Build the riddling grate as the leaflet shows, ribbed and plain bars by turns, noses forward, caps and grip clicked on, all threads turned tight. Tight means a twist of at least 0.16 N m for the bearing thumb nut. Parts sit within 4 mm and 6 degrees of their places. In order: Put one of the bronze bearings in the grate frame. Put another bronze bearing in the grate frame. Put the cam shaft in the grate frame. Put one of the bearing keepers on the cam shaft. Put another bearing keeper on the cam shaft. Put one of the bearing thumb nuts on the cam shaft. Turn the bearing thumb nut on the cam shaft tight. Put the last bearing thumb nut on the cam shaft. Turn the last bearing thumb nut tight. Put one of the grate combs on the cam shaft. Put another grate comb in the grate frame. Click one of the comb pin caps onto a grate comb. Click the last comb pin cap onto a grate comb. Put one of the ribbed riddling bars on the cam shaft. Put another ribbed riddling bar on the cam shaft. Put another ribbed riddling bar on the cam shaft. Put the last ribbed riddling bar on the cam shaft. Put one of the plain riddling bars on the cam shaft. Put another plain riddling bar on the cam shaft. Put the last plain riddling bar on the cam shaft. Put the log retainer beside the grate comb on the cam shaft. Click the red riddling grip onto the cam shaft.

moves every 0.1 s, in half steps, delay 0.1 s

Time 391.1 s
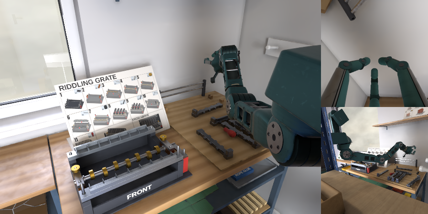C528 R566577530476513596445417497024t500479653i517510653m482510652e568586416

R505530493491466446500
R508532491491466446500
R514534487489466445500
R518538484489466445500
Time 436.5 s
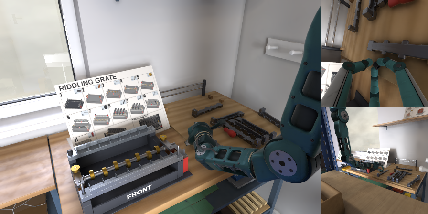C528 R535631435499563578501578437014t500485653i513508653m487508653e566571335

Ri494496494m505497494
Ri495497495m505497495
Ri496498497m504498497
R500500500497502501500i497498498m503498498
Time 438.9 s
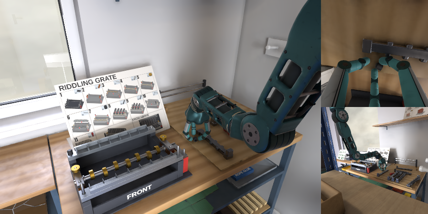C528 R534632438499600509506509401027t500478653i519511652m482511653e559568354

R498500504486498498500
R499500502489500500500
hold
hold
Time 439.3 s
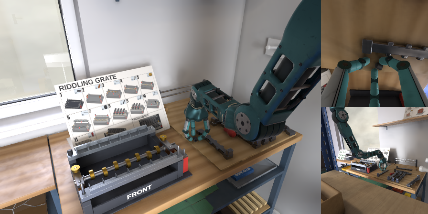C528 R534632438500600497508497400027t500478653i519511652m482511653e557566361

hold
R501502498
R502504496t500503500i498499500m503499500
R502504496t500505500i496498500m504497500
Rt500505500
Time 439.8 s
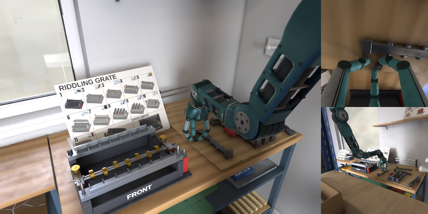C528 R534632438500600496507496400026t500478653i519511652m482511653e557566361

Rt500505500i496498500m504497500
Rt500502500i499500500m501499500
Rt500504498i494497497m507496497
Rt500509495i487492493m514492492
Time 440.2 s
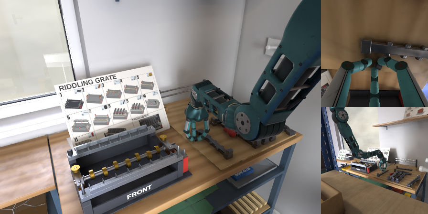C528 R534632438500600496507497400018t500484653i516509653m485509653e557566361

Rt500513493i482490489m519489488
Ri482489489
Ri481489488m518489488
Rt500503498
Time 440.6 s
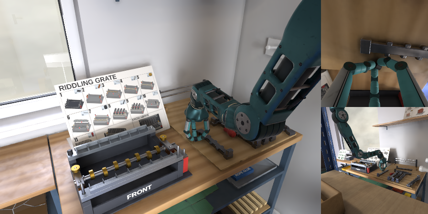C528 R534632438500600496507496400009t500494647i515508652m487507652e557566361

hold
hold
R500498500504500500500
R499494497511500500500m519490488
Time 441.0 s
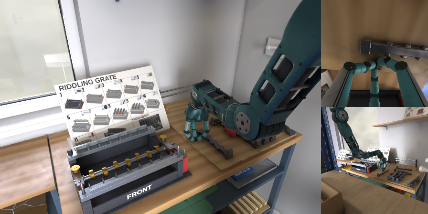C528 R534632438500600496507496400008t500494647i515508651m487507651e557566361

R500492496517500501500
R500490496523502501500t500503498i480489488
R502490496528502501500i480489488m519490488
R502488494532502503500i480489488m519490488
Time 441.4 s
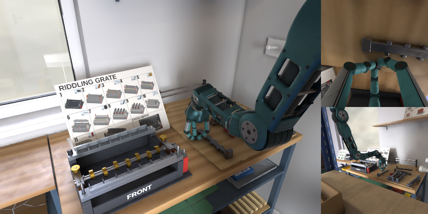C528 R534631438500599510506510401008t500494647i514508651m488507651e559568354

R501492494536502502500i480489488m519490488
R501496492538504503500i480489488m519490488
R501498492536502502500i480489488m519490488
R501498494532502501500i480490488m520490488
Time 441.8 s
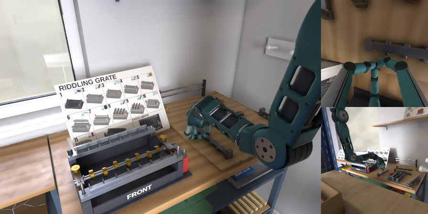C528 R535629437498594535504535406008t500494647i514508651m488507651e563570343

R498500495530502502500i480490488m520490488
R500502496525502502500i480490488m520490488
R500502496523502501500i480490488m520490488
R501502498523502501500i480490488m520490488
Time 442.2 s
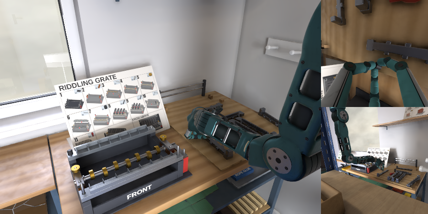C528 R535629436498585552503552415008t500494647i515508651m488507651e566571335

R499502497523500501500t500503499i480490488m520490488
R502500496523502501500i480490488m520490488
R502500496526502500500i480490488m520490488
R502502496528502501500i480490488m519491488
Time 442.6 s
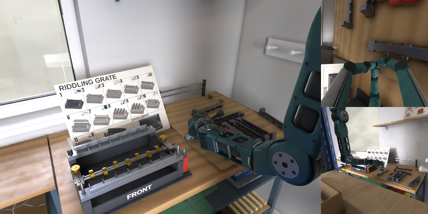C528 R535629436498575566501566425008t500494647i515508651m488507651e567571333

R500502496530502500500t500502499i481491489m519491489
R497500497534502502500i481491489m518491489
R497500497532502501500i481491489m518492489
R497502497526500500500t500501499i482492489m518492489
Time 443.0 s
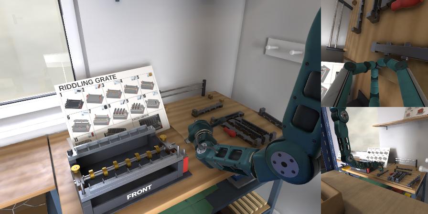C528 R535629435499559581500581441008t500494647i515508651m488507651e566571334

R499502497520500500500i482492490m518492490
R500502500513500501500i482492490m518492490
R500500500506502501500t500502499i481491489m519492489
Rt500503498i480491488m520491488
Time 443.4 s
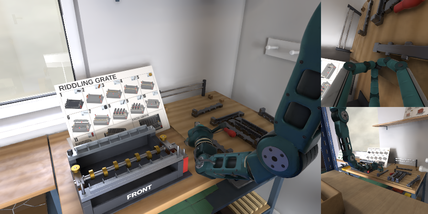C528 R534629435499548588500588452009t500493647i514508651m487507651e563570338

R501500498500500500500i480491488m520491488
Ri480491488m520491487
Ri479491488m520491488
R500502500t500501499i481492489m518492489
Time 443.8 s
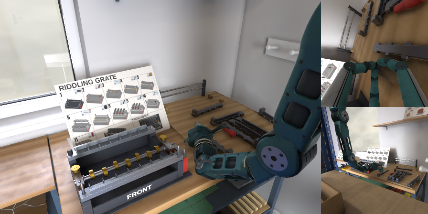C528 R534628435499547588500588453008t500494647i514508651m488507651e563570338

R500504500t500499501i484494492m515494492
R499508502t500497502i487495494m513496494
R499508502t500496503i488496495m511497495
R500508500i490497495m510497495
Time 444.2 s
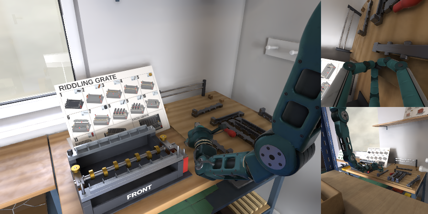C528 R534630435499547588500588453010t500492648i515508652m487507652e563570339

R500506500t500498500i492495496m507496496
R500506500t500499500i493496497
R500504500t500499500m506496497
R501502498i494496497
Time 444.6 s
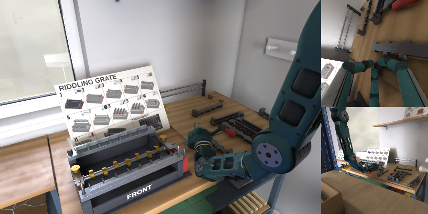C528 R534631435499547588500588453012t500489649i515509652m487508652e561570341

hold
Rm506497497
R500500500t500499500
hold
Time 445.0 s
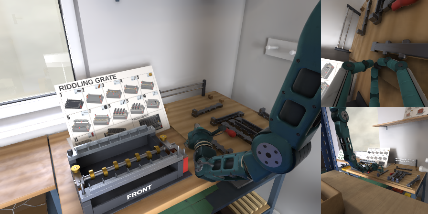C528 R534631435499547588500588453013t500489650i515509652m487508652e561570341

hold
hold
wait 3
Ri494497497
hold
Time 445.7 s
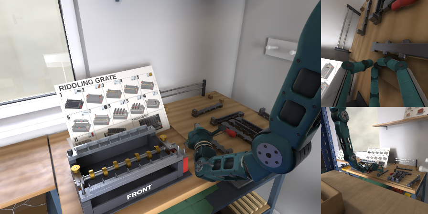C528 R534631435499547588500588453014t500488650i515509652m487508652e562570341

hold
hold
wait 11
R500502500
hold
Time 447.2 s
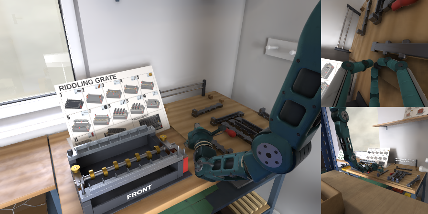C528 R534631435499547588500588453014t500488650i515509652m487508652e562570341

R500504500
R501504498
R500504496
R500506496
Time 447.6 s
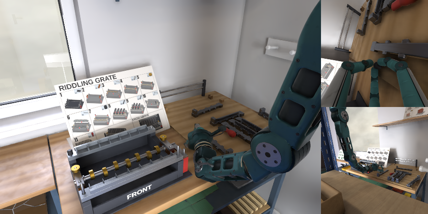C528 R534631435499547588500588453013t500488650i515509652m487508652e561570341

hold
hold
hold
hold
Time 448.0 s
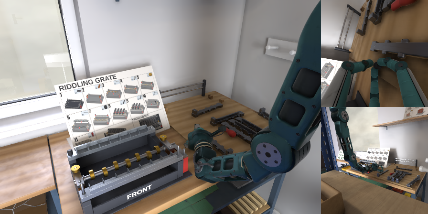C528 R534631434500547588500588453013t500488650i515508652m487508652e561570341

R501504498t500502499i492496496m508495496
R501502498t500504498i489494494m511494494
Rt500500499i493496496m507496496
Rt500491502i501501499m498501499
Rt500486504i507504501m493504501
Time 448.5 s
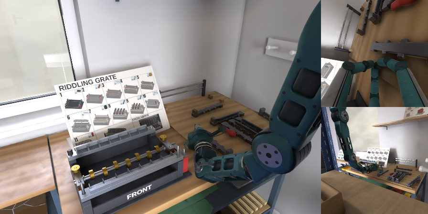C528 R534631434500547588500588453011t500490648i514508651m487508652e561570340

Rt500488504i508504502m492505501
Rt500493502i509505502m493504501
Ri508505502m494503501
Ri508505502m495503501
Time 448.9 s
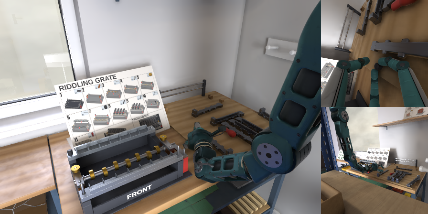C528 R534631434499547588500588453027t500476653i517510651m481511652e561570340

R503504499m495503501
Ri508504502
R503502499
Ri507504502m496502502
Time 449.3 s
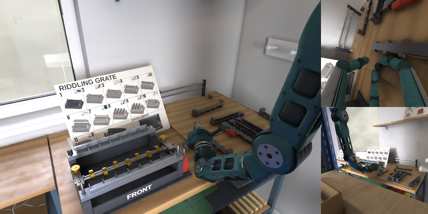C528 R534631434499547588500588453033t500475653i521512652m478513652e562570340

hold
hold
R501496498t500501500i501500500m501500500
R501488498t500505498i495497498m505497498
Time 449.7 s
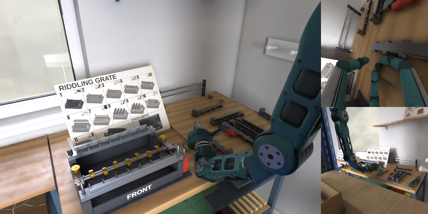C528 R534630434499547588500588453035t500475653i523513653m477513653e562570340

R502478501497502501500t500508497i489494496m510494496
R502474501492504503500t500508497i488493495m511494495
R499476502482508506500t500497501i502501501m498501501
R499482502475512507500
